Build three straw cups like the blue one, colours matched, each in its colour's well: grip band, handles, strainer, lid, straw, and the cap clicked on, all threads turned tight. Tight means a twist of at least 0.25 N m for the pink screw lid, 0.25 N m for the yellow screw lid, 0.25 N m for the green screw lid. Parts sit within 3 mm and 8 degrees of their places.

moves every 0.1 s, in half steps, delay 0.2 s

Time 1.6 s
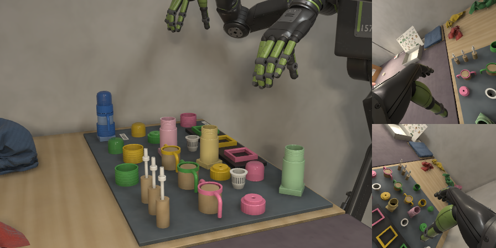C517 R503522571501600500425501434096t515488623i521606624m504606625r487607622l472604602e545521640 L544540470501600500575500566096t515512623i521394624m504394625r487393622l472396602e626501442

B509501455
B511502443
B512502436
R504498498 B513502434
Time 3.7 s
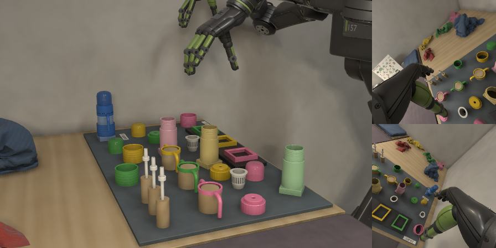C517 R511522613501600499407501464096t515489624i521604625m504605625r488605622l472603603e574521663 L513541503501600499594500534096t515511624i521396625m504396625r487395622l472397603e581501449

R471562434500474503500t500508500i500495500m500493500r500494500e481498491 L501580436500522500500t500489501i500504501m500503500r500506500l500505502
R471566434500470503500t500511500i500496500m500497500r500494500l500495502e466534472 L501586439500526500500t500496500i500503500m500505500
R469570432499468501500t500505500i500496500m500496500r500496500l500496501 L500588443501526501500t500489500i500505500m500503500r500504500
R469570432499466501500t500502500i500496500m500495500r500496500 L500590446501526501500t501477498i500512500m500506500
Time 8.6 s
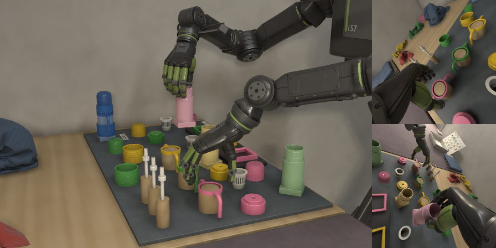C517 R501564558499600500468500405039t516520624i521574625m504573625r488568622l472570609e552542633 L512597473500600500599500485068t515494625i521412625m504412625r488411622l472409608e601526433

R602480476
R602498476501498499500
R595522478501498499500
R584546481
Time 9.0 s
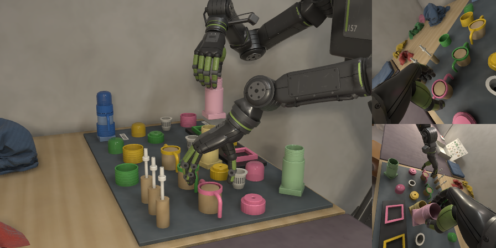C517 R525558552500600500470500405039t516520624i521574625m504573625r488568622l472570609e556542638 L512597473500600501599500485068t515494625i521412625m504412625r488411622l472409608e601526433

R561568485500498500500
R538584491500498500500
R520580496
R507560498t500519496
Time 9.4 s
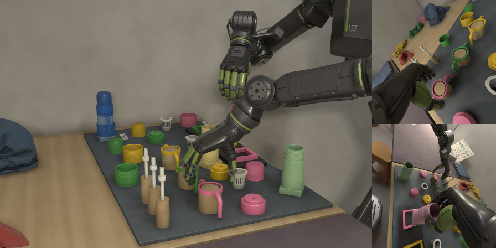C517 R538570549500600500471500404039t516520624i521574625m504573625r488568622l472570609e562547639 L512597473500600501599500485068t515494625i521412625m504412625r488411622l472409608e601526433

R500534500
R501514501
hold
hold
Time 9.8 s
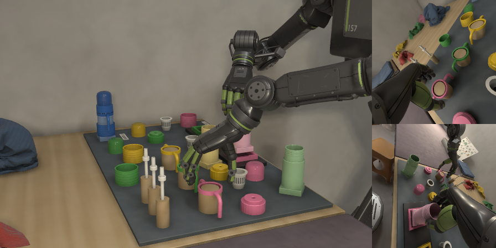C517 R539582548500600500472500404039t515520624i521574625m504573625r488568622l472570609e568551641 L512597473500600501599500485068t515494625i521412625m504412625r488411622l472409608e601526433

hold
R500496500499498501500
R500498500499496501500
R503506500
R503512500
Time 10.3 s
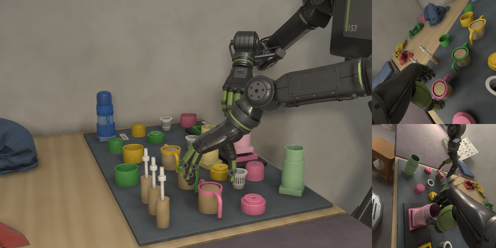C517 R539582548499600500472500404039t515520624i521574625m504573625r488568622l472570609e568551641 L512597473500600501599500485068t515494625i521412625m504412625r488411622l472409608e601526433

R503514500
R503514500
R503512500
R501506499
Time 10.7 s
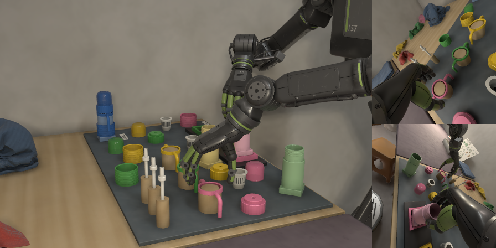C517 R539584548499600500473499404039t515520624i521574625m504573625r488568622l472570609e569551642 L512597473500600501599500485068t515494625i521412625m504412625r488411622l472409608e601526433

R501502499
hold
hold
hold
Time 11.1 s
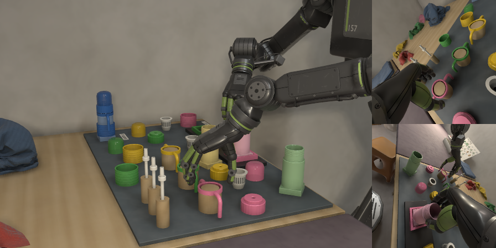C517 R539586548499600500473500404039t515520624i521574625m504573625r488568622l472570609e570552641 L512597473500600501599500485068t515494625i521412625m504412625r488411622l472409608e601526433

R501496501t501510498i500494499m500496499
Rt500499500i500499500m500499500
R503494500t500498500i500502500m500502500r500502500l500502500
R503490500t500497500i500504500m500505500r500505500l500505500
R503476500t500491500i500511500m500511500r500516500l500516500
R503462497i500509500r500515500l501513500
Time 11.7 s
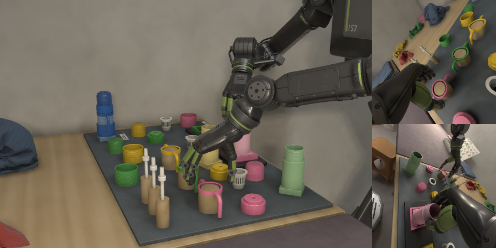C517 R539586548499600500473499404043t515517624i521575626m504575626r488569622l472571609e570552642 L512597473500600501599500485068t515494625i521412625m504412625r488411622l472409608e601526433

R509458487t500495500i500505500m500505500
R515460471500504500500l500503499
R527472446500506500500
R540482425500508500500
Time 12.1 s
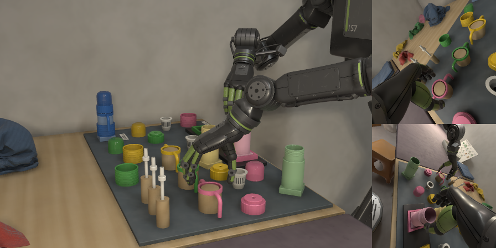C517 R540578546499600500473499404060t515509624i521584626m504584626r488584622l473584610e567551640 L512597473500600500599500485068t515494625i521412625m504412625r488411622l472409608e601526433

R545488414500510500500l500501500
R546492412500512500500
R545498414500512500500
R545502414500512500500
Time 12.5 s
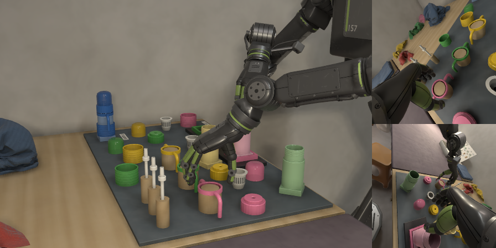C517 R549575528500600500465500406060t515509624i521584626m504584626r488584622l473587609e562560618 L512597473500600501599500485068t515494625i521412625m504412625r488411622l472409608e601526433

R545506414500512500500
R543508415500512500500
R541512418500512500500
R538518427500510500500
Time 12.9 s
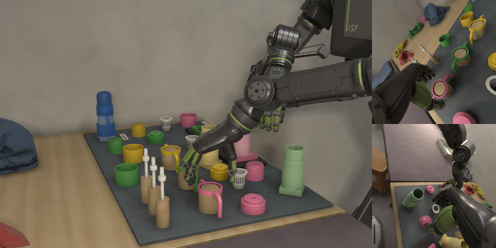C517 R558576508500600500456500410060t515509624i521584626m504584626r488584622l473587609e563566596 L512597473500600501599500485068t515494625i521412625m504412625r488411622l472409608e601526433

R528522450499506501500
R517520472
R506512490
hold
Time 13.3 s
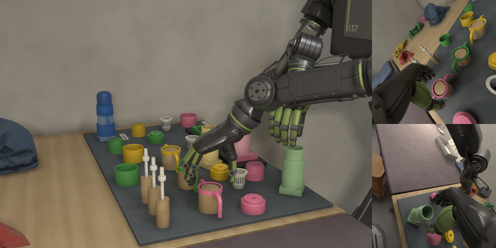C517 R564580496500600501452500412060t515509624i521584626m504584626r488584622l473587609e567568585 L512597473500600501599500485068t515494625i521412625m504412625r488411622l472409608e601526433

R501498501500500500500
R503498503
hold
hold
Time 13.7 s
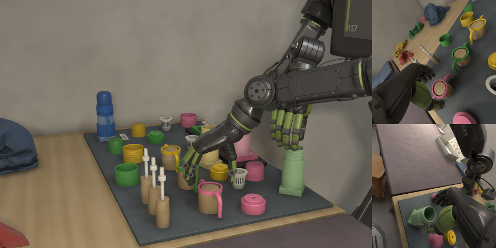C517 R564581495500600500452500412060t515509624i521584626m504584626r488584622l473587609e568568584 L512597473500600501599500485068t515494625i521412625m504412625r488411622l472409608e601526433

R500498503
R499498504
hold
R499498504
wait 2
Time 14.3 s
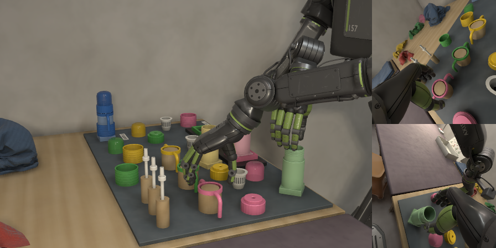C517 R564581496500600500452500412060t515509624i521584626m504584626r488584622l473587609e568568585 L512597473500600501599500485068t515494625i521412625m504412625r488411622l472409608e601526433

hold
R503512500t500505500i500496500m500495500r500495500l500494500
R503526500
R503532503t500505500i500495500m500495500r500495500l500495500
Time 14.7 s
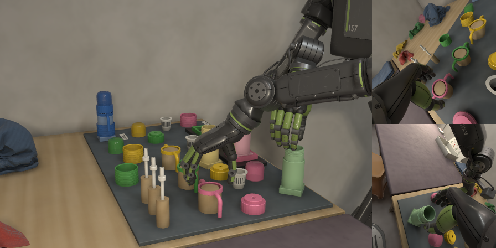C517 R564583496500600500452500412058t515510624i521583626m504583626r488583622l473585609e568568585 L512597473500600501599500485068t515494625i521412625m504412625r488411622l472409608e601526433

R502530504t500504500i500495500m500494500r500495500l500495500
R500520503t500504500i500495500m500494500r500495500l500495500
R500510503t500504500i500494500m500494500r500495500l500495500
Rt500504500i500494500m500494500r500495500l500495500
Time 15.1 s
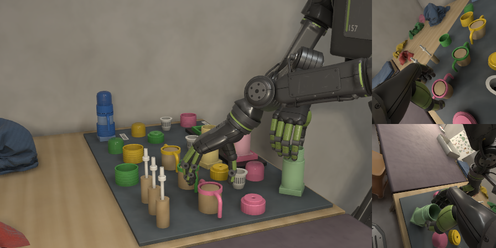C517 R564589496500600501452500412047t515516624i521578626m504576626r488577622l473578609e570570587 L512597473500600501599500485068t515494625i521412625m504412625r488411622l472409608e601526433

Rt500499500i500494500m500499500r500495500l500495500
Rt500503499i500498499m500498499r500494500l500495500
Rt500512498i499495499m500497499
Rt501520496i499493498m500495498
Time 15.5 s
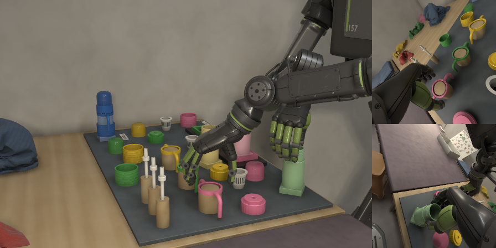C517 R564589496500600500452500412042t515516625i521572626m504573626r488571622l473572609e570570588 L512597473500600501599500485068t515494625i521412625m504412625r488411622l472409608e601526433

Rt501520496i499491498m500494498
Rt501513498i500493499m500495499 L503494503
L503476503
R501494501 L501452501
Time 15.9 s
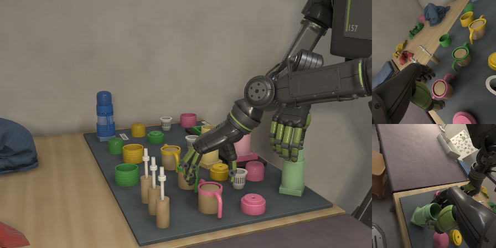C517 R564590496500600500452500412039t515519624i521573625m503573625r488567622l472569609e570570588 L512597473500600501599500485068t515494625i521412625m504412625r488411622l472409608e601526433

R501476501 L499424501
R500452503500502500500 L499402501
R493428507500504500500 L502394504499502499500
R484416515500506500500t501514498i499492498m501494498e461470478 L503402503
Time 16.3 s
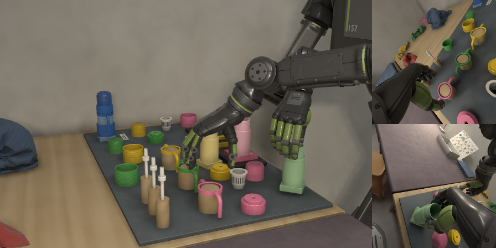C517 R564586496500600500452500413040t515519624i521573626m503574626r488567622l472569609e570570587 L512584473500600501599500485068t515494625i521412625m504412625r488411622l472409608e601522431

R464416532500510500500t501516497i499491498e429450501 L500420503
R445426550500514500500t501518497i499490498m501493498e411434531 L500446503500500500500
R436438563500516500500t501519496i500489498e425438551 L502474504
R435448570500516500500e454458558
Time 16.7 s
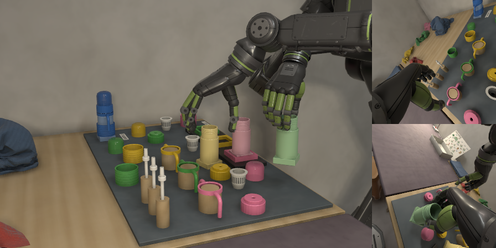C517 R558570501500600500446500416040t515519624i521573625m504573626r488567622l473569609e560563584 L512566473500600500599500484068t515494625i521412625m504412625r488411622l472409608e601512428

R438458576500516500500e475476561
R441464581500518500500e485482567
R441470584500518500500
R444476587500518500500
